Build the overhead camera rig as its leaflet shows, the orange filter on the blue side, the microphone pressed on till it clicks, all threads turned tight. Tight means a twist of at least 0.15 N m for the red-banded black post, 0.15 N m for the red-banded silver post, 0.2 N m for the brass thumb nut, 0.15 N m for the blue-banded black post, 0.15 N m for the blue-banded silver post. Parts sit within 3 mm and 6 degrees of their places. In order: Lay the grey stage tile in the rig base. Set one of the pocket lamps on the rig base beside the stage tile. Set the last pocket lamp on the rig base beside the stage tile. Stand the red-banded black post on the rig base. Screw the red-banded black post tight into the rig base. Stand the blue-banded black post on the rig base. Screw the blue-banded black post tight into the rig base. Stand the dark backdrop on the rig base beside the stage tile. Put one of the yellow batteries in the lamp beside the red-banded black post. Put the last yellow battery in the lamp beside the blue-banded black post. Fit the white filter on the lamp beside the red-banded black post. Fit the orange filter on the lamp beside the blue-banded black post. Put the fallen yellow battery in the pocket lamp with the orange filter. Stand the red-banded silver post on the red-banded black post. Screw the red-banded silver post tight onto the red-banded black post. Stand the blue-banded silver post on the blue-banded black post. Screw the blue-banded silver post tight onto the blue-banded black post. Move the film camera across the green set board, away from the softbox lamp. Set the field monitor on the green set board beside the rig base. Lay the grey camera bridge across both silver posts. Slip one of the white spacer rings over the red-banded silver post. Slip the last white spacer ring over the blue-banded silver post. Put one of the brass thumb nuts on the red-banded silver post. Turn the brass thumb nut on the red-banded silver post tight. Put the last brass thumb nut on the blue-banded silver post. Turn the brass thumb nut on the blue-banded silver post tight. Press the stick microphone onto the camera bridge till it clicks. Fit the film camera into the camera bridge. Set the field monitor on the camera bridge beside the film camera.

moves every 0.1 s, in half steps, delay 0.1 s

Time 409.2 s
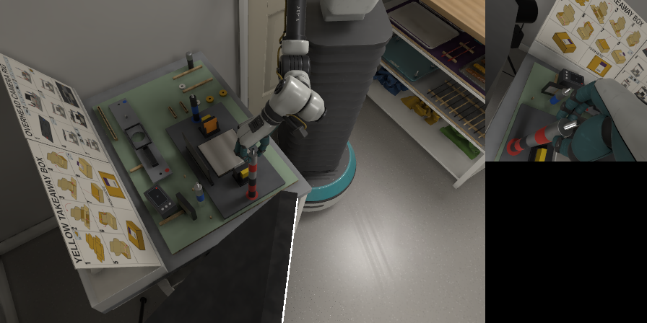C558 R501721386500600500405500470018t514530624i524563625m506562624r490543556l478542551e535714463

R502496501500442500500t501498500i500502500m500502500
R500498503500402500500t500497500i500504500m500504500
R500498503502386501500
R502496501502382501500i500502500
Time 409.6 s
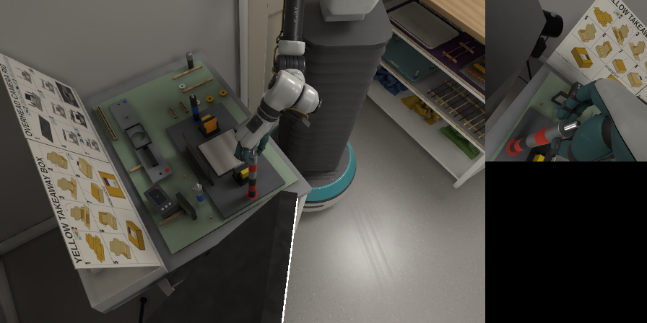C558 R501721386500600500424500434024t515526625i524566625m506565625r490543556l478542551e532717466

R504496501500382500500
R503498502500384500500
R503498502501386498500
R503496502501384498500t500499500r500500501l500500501
